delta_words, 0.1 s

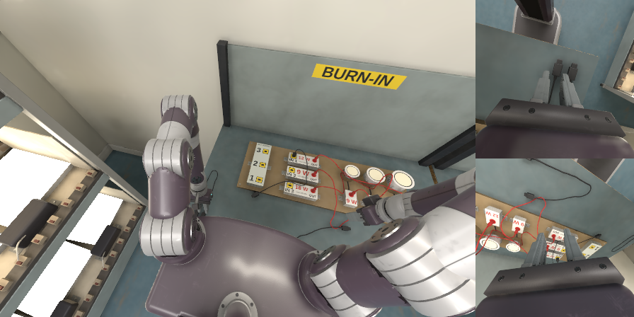R 402 634 182, -8 98 20, -94 -1 -35, 36. L -159 849 269, 1 95 -32, -98 7 18, 24. Base. Camera 896, 0 84 54, 100 0 0

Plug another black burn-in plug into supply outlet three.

R right 0 L left 1 down 1 near 1 tipaway 1 ccw 1 tipright 2 B500500500
